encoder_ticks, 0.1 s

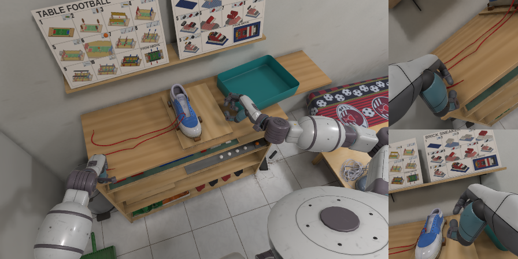R joints 93 60 -67 130 6 -51 119, 749 -103 959, 52 63 -58, 85 -33 41, 6, tips 24 39 133, 27 77 135, 9 55 93. L joints 72 78 -44 107 65 -50 22, 727 483 796, 5 0 -100, -99 14 -5, 7, tips 24 -38 133, 27 -78 135, 9 -54 93. Torso joints 314. Base. Camera 176 271 1826, 51 -20 -84, -37 -93 0
3105,2729,1280,3530,2112,1463,3399,6,24,39,133,27,77,135,9,55,93,2867,2935,1552,3264,2786,1482,2300,7,24,-38,133,27,-78,135,9,-54,93,314,0,0,2048

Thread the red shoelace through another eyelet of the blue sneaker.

3105,2729,1280,3530,2111,1462,3400,7,24,39,133,26,77,135,8,55,93,2862,2927,1550,3260,2777,1485,2305,7,24,-39,133,26,-77,135,9,-54,93,314,0,0,2048
